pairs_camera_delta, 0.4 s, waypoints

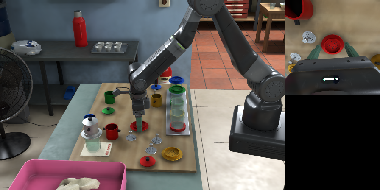R -13 117 1303, 3 88 47, -1 -47 88, 82. Base. Camera 748, -2 -88 -47

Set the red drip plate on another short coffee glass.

position x=+0 y=+0 z=-1 rotation rx=+0.2 ry=-0.2 rz=+0.4 grip=-36 | base forward=+0 left=+0 turn_left=+0.0
